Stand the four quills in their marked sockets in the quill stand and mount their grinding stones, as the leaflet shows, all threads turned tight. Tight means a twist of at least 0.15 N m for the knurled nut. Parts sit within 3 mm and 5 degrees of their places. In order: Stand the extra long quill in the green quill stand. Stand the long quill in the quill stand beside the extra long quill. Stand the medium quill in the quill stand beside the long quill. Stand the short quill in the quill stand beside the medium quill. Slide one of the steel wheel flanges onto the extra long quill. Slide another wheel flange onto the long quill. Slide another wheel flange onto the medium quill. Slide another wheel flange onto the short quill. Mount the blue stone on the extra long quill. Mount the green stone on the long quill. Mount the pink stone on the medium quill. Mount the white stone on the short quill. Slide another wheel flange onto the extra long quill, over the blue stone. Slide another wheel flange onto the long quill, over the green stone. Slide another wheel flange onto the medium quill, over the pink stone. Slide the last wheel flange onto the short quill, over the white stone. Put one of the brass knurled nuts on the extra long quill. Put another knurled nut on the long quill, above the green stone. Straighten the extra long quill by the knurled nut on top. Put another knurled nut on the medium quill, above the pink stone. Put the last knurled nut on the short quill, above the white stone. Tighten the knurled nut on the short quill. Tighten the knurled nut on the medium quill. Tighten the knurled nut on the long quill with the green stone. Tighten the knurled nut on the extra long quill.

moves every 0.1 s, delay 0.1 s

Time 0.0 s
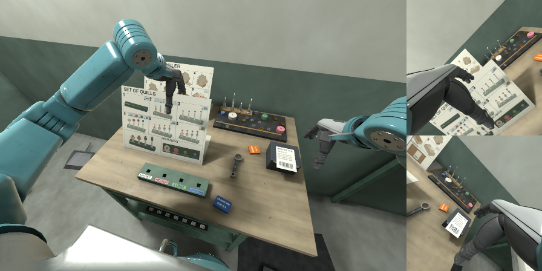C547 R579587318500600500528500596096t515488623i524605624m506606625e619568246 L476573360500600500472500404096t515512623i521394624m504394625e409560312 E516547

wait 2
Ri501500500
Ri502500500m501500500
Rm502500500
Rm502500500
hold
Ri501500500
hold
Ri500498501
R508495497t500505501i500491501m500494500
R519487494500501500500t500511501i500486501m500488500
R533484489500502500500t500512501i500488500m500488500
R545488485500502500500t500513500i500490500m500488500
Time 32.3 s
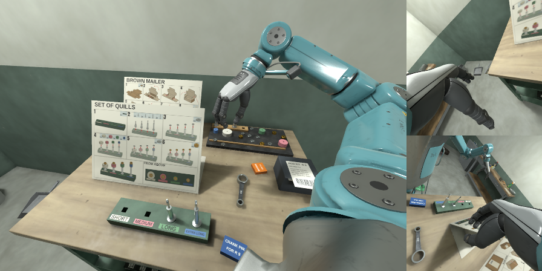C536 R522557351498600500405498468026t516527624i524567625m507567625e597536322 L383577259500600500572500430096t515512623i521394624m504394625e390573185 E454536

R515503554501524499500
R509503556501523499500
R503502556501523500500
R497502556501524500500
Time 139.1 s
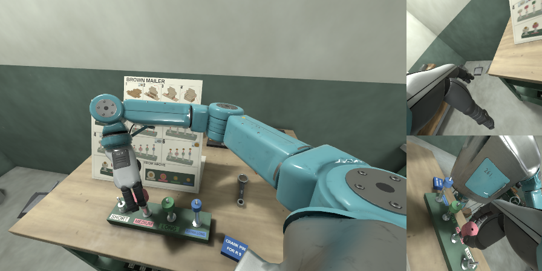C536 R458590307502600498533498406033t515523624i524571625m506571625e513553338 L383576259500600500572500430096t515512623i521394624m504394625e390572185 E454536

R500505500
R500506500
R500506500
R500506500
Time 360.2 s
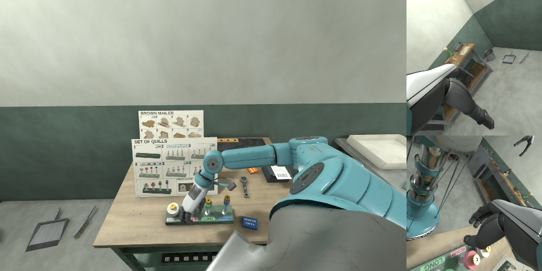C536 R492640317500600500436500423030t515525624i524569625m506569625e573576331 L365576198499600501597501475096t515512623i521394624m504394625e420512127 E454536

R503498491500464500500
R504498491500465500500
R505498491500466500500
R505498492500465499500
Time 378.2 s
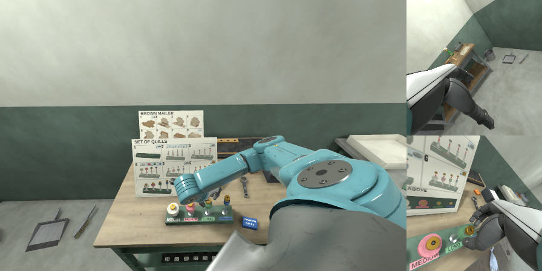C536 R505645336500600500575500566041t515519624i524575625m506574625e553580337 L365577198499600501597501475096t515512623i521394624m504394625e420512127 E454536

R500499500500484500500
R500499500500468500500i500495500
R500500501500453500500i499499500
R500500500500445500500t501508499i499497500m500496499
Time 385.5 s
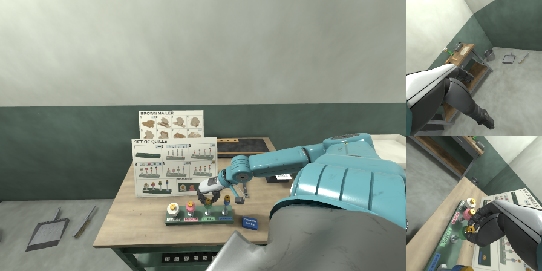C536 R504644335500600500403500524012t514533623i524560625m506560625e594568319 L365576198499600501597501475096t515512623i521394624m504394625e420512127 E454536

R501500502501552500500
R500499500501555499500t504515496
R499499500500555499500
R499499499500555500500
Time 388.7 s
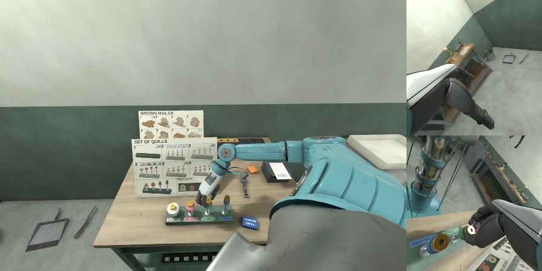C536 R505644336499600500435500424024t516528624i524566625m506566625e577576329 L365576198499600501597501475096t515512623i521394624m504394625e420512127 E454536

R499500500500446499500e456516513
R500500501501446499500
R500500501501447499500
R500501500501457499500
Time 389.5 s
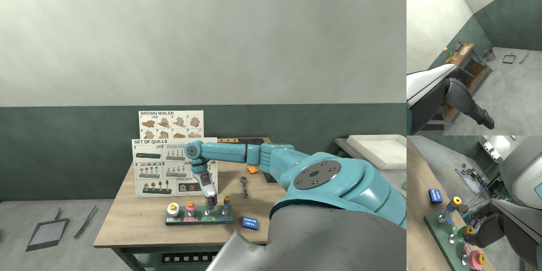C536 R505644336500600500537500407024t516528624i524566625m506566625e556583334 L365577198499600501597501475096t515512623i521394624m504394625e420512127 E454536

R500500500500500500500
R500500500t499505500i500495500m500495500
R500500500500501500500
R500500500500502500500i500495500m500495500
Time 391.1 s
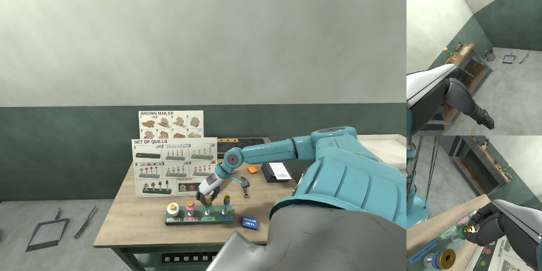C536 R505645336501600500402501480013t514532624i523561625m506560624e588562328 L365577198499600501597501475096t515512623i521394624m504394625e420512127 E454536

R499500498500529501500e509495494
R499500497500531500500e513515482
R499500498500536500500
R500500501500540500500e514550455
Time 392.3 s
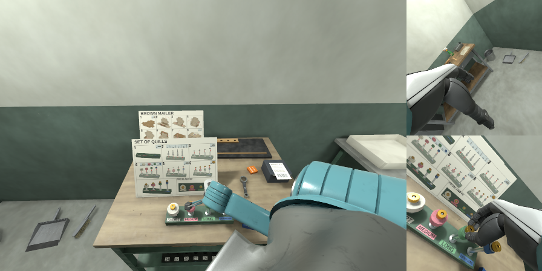C536 R505645336500600500510500599013t515533624i524561625m506560625e569611281 L365577198499600501597501475096t515512623i521394624m504394625e420512127 E454536

hold
R499500499500500500500
hold
Rt502512496i499493498m500495498
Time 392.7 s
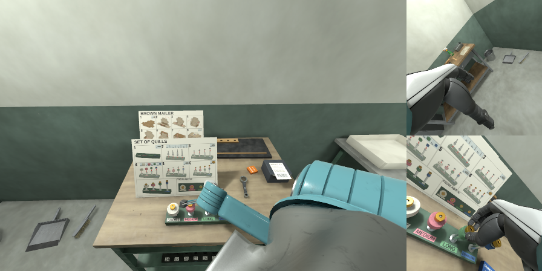C536 R505645336500600501513500599013t515533624i524561625m506560625e567612281 L365577198499600501597501475096t515512623i521394624m504394625e420512127 E454536

R500500500499499500500t501505499i500497499m500498499
R500500500499497500500t500499500i500501500m500501500
R500500500500493500500t500499500
R500500500500487500500t500499500i500502500m500502500
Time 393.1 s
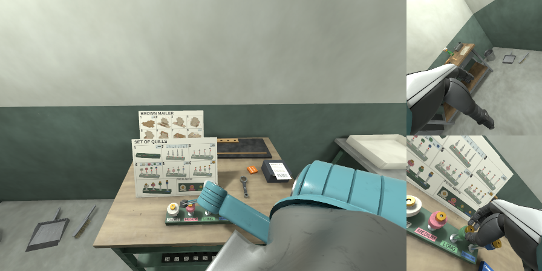C536 R505645336500600500509500600016t515531624i524563625m506561625e568612281 L365577198499600501597501475096t515512623i521394624m504394625e420512127 E454536

R500500501500473500500t500498500i500502500m500503500
R501500501500457500500i500502500e550465530
R501500500500449500500
R501500499500447501500
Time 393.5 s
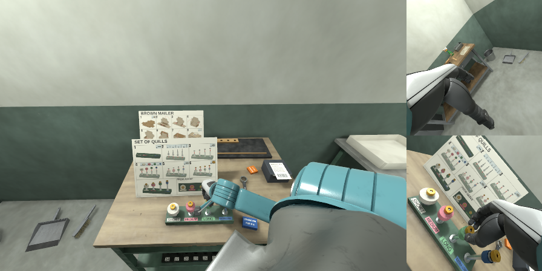C536 R505645336501600500454500589021t515529624i524565625m506564625e586599293 L365577198499600501597501475096t515512623i521394624m504394625e420512127 E454536

R500500500499446501500m500501500
R499499499499447501500t500499500
R499499500499454501500i500501500m500502500
R500499501499463501500m501501500
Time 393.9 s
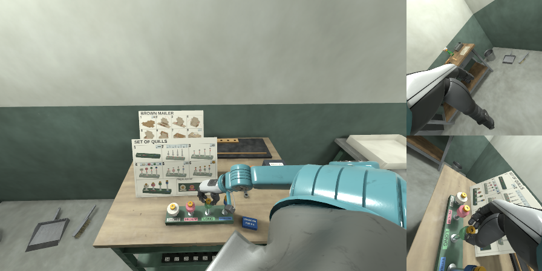C536 R505645335500600500406500534022t515528624i524565625m506565625e594571317 L365576198499600501597501475096t515512623i521394624m504394625e420512127 E454536

R501500502500467500500
R502500502500469500500
R501499503500471500500
R500499501500472500500
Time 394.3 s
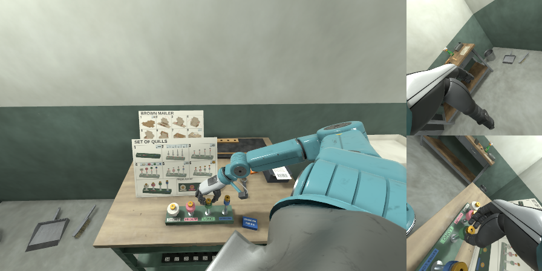C536 R505645336501600501401501489023t515528624i524566625m507566625e589560327 L365577198499600501597501475096t515512623i521394624m504394625e420512127 E454536

R499500499499470500500
R500500499499462500500
R499500500500453501500
R499500500500448501500
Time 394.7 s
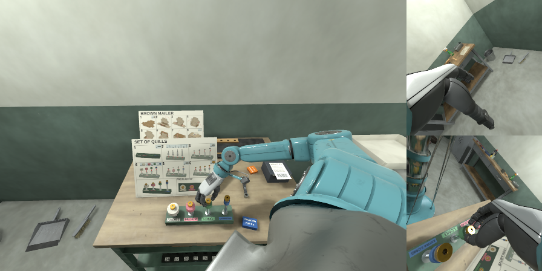C536 R505645336500600500421500439023t515528624i524566625m507566625e583570328 L365577198499600501597501475096t515512623i521394624m504394625e420512127 E454536

R500500500500446500500
R500500500500446499500
R500500500501446499500e457513513
R500500501501447499500
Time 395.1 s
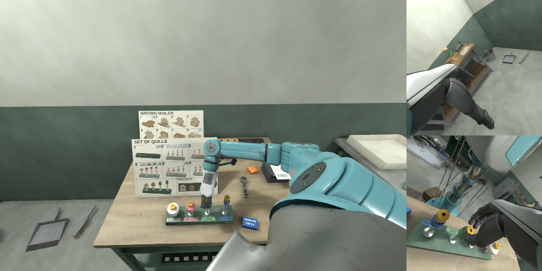C536 R505645336499600499488499401024t515528624i524566625m507566625e566580332 L365577198499600501597501475096t515512623i521394624m504394625e420512127 E454536

R500500501501449499500
R500501501501466499500
hold
R501501500501498499500
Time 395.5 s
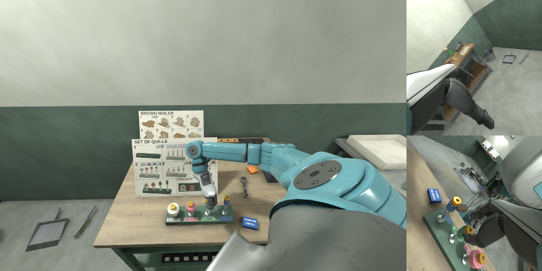C536 R505645336499600499536500407024t515528624i524566625m507566625e556582334 L365577198499600501597501475096t515512623i521394624m504394625e420512127 E454536

hold
Rt500502500i500498500m500498500
Rt500505500i500496500m500496500
R500500500500501500500i500496500m500496500
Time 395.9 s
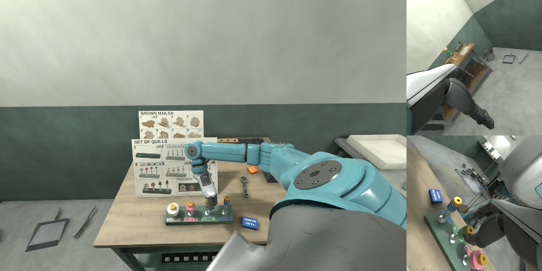C536 R505645336500600500536500407020t515529624i524564625m507564625e556582334 L365577198499600501597501475096t515512623i521394624m504394625e420512127 E454536

R500500500500502500500t500501500i499500500m499500500
R500500500500506500500t501506498i499498499m500498499
R500500500500523500500t501513496i499495498m500495498
R500500500500542500500t502516495i499493498m500493497
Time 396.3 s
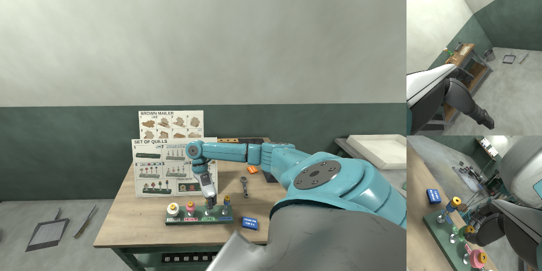C536 R505645336500600500522500402015t515533624i523562625m507563625e559582334 L365577198499600501597501475096t515512623i521394624m504394625e420512127 E454536

R501500500500552500500i499493498m499493497e538488493
R501500500500554500500t503514495i499492498m499492497
R500500500500555500500t503514495
R500500500500555501500
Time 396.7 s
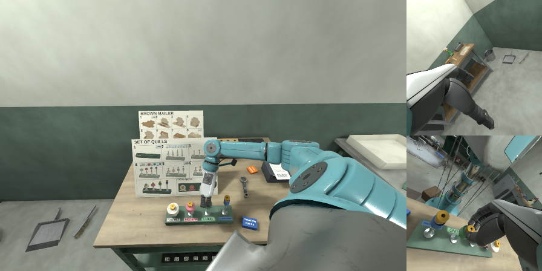C536 R505645336501600500447501415013t515534623i524562625m506561624e575576330 L365577198499600501597501475096t515512623i521394624m504394625e420512127 E454536

R500500500500554501500
R501500501500552500500
R500500500500544500500
R500500499500535501500
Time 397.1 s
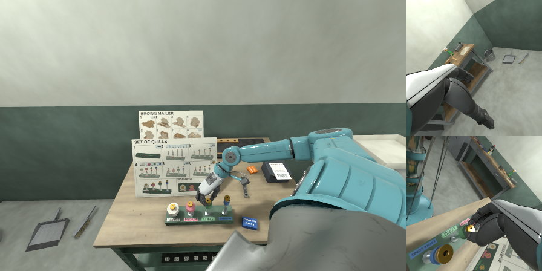C536 R505645336501600500406501466013t515534623i524562625m506561624e585566328 L365577198499600501597501475096t515512623i521394624m504394625e420512127 E454536

R500500499500530501500
R499500498500529501500e509498493
R498500498500531501500e513515483
R499500499500534500500
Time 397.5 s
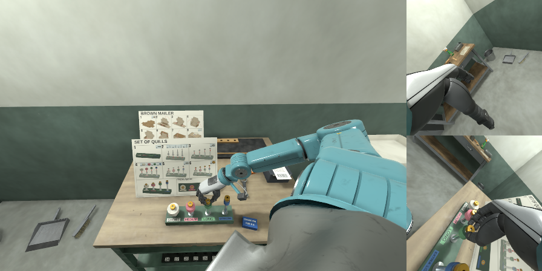C536 R505645335500600500401500516013t515534623i524562625m506561624e591562325 L365577198499600501597501475096t515512623i521394624m504394625e420512127 E454536

R500500501500538500500e514546460
R501500502500545500500
R502500502500552499500
R501500501501555499500
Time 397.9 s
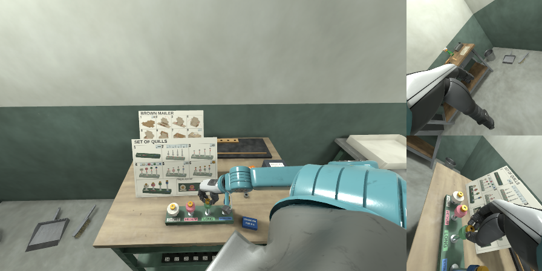C536 R505645336500600499430500572013t515534623i524562625m506561624e593585304 L365576198499600501597501475096t515512623i521394624m504394625e420512127 E454536

R499500500501555499500i498491497
R499500499500555499500e445555458
R499500499500551500500
R499500498500532499500
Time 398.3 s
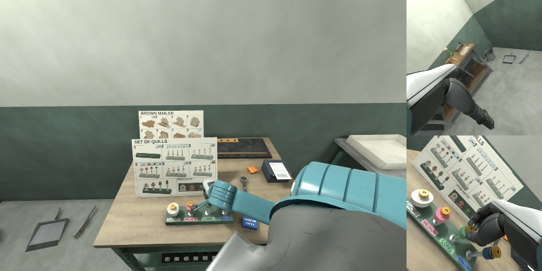C536 R505645336499600500493500600013t515534623i524562625m506561624e579605289 L365577198499600501597501475096t515512623i521394624m504394625e420512127 E454536

R499500498499512499500
R499500499
hold
Rt502511497i499493498m500495498
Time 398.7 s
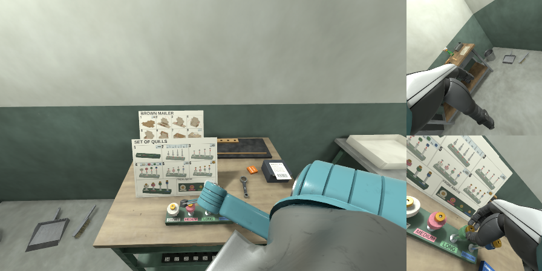C536 R505645336500600500512500599013t515534623i524562625m506561624e569611284 L365577198499600501597501475096t515512623i521394624m504394625e420512127 E454536

R499500499500499500500t501504499i500498499m500498499
R500500500500497500500t500499500i500501500m500501500
R500500500500493500500t500499500i500502500m500502500
R500500500500486500500t500499500i500502500m500502500
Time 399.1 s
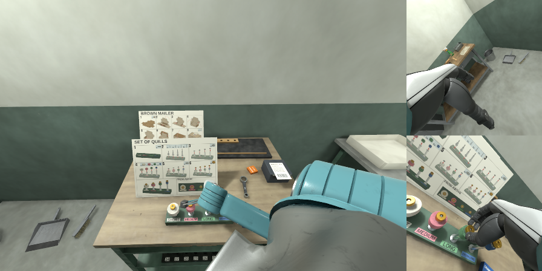C536 R505645336500600500507500600016t515532624i524563625m506562624e571610285 L365577198499600501597501475096t515512623i521394624m504394625e420512127 E454536

R500500500500471500500t500499500m500502500
R501500501500456500500i500501500e549462531
R501500501500448500500t500499500m500501500
R500500500500447500500t500499499
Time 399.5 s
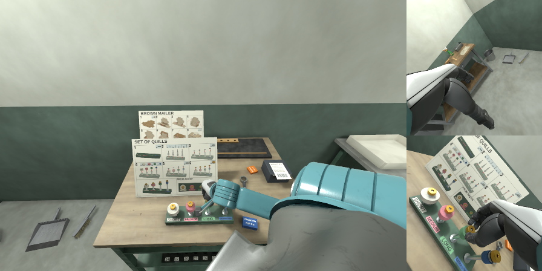C536 R505645336501600500452500588019t515531624i524565625m506564624e588596296 L365576198499600501597501475096t515512623i521394624m504394625e420512127 E454536

R499499499499447501500e527429558
R499499499499448501500
R500499500499456501500
R500499501499465501500t500500501
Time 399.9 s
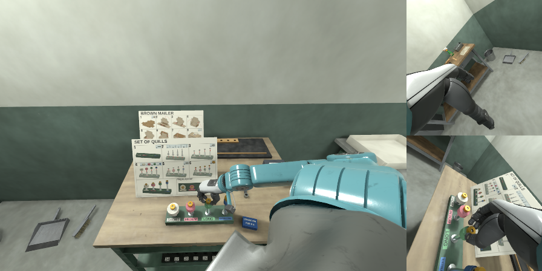C536 R505645335500600500406500534020t515530623i524565625m506565624e593568319 L365576198499600501597501475096t515512623i521394624m504394625e420512127 E454536

R501500502499469500500
R502500503500470500500
R501499503500472500500t500501500
R500500501500472500500t500499500
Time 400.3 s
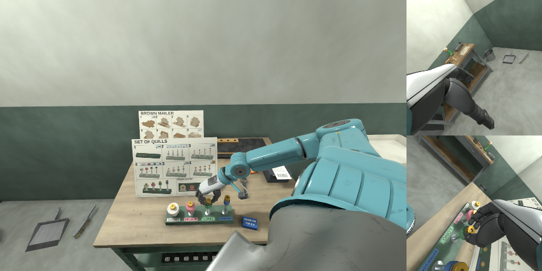C536 R505645336501600500400501495020t515530624i524565625m506565624e589559327 L365577198499600501597501475096t515512623i521394624m504394625e420512127 E454536

R499500499500471500500i500501500m500501500
R499500499500464500500
R499499500499455500500
R499499500499449501500t500499500
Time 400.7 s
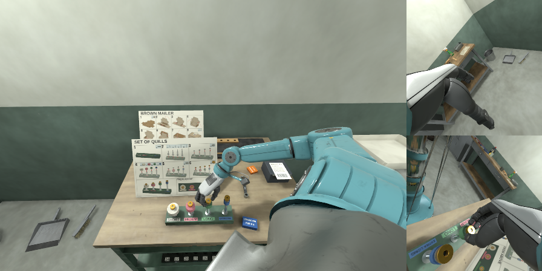C536 R505645336501600501414501449022t515529624i524566625m506565624e585565328 L365576198499600501597501475096t515512623i521394624m504394625e420512127 E454536

R500500500500447500500
R500501500500446500500
R500500500500446499500e457515513
R500500500501446499500
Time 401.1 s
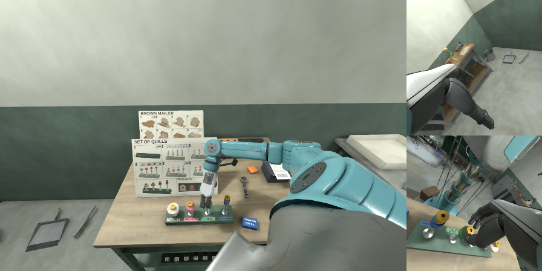C536 R505645336499600499484499401023t515528624i524566625m506566625e567579333 L365576198499600501597501475096t515512623i521394624m504394625e420512127 E454536

R500500501502447499500
R500500501501463499500
R500500501501483499500
R501501500
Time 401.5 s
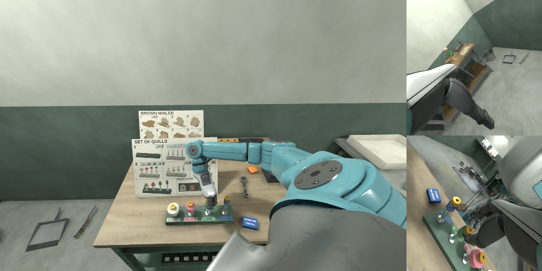C536 R505644336500600500536500407023t515528624i524566625m506566625e556581335 L365576198499600501597501475096t515512623i521394624m504394625e420512127 E454536

Rm501501501
hold
hold
R500500500500501500500t500502501i500497501m500496500
R500500500500502500500t500503501i500496501m500495500
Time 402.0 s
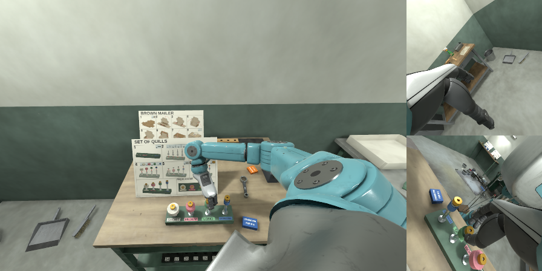C536 R505645336500600500536500407023t515528624i524565625m507566625e556581335 L365576198499600501597501475096t515512623i521394624m504394625e420512127 E454536

R500500500500503500500t500504500i500495500m500495500
R500501500500507500500i499497499m500498499
R500501500500524500500t501508498i499496499m500497499
R501500500500543500500t502514496i499494498m499495498
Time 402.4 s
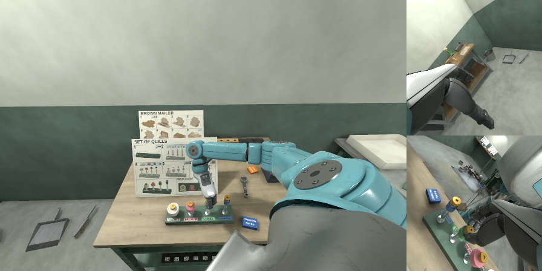C536 R505645336500600500520500402016t514531624i524562625m507561625e559581334 L365576198499600501597501475096t515512623i521394624m504394625e420512127 E454536

R501500500500552500500t503517494i499492497m499493497
R501500500500554500500e542482491
R500500500500555500500t503515495i498491497m500493497
R500500500500555501500t502515495i498490497
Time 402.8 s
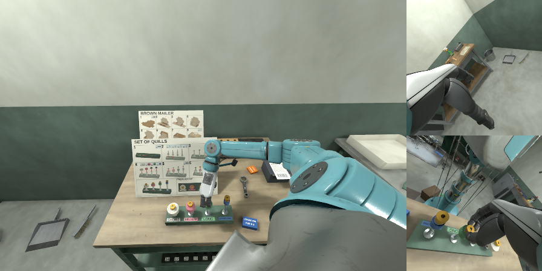C536 R505645336501600501454501411013t514533623i524562625m506560624e571577332 L365576198499600501597501475096t515512623i521394624m504394625e420512127 E454536

R500499500500554501500t502516495m500493497
R501500501500552501500t503516495
R500500500500543501500
R500499499500534501500
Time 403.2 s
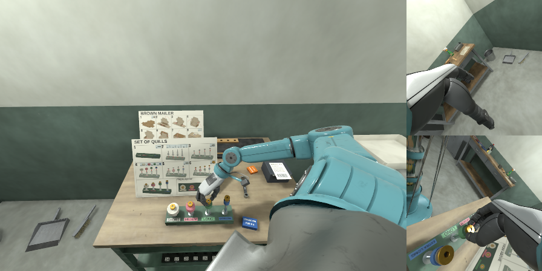C536 R505645336501600500405501468013t514533624i524561625m506560624e585564329 L365577198499600501597501475096t515512623i521394624m504394625e420512127 E454536

R499500499500529501500t503515496m500494498
R499500498500528501500e508500493
R499500498499530500500
R500500499499532500500t503513496i498492498m500495498e513524478
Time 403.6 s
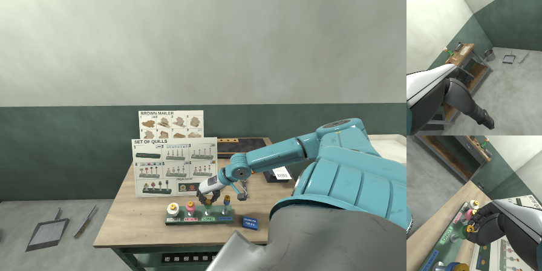C536 R505645336500600500401500510013t514533624i524561625m506560625e589559327 L365577198499600501597501475096t515512623i521394624m504394625e420512127 E454536

R500500501500535500500t503511496i499494498m500496498
R501500501501542500500t503510497
R501500501501550500500t502509498i499494498m500497499
R501500501501554500500t502510497i498493498m500496499
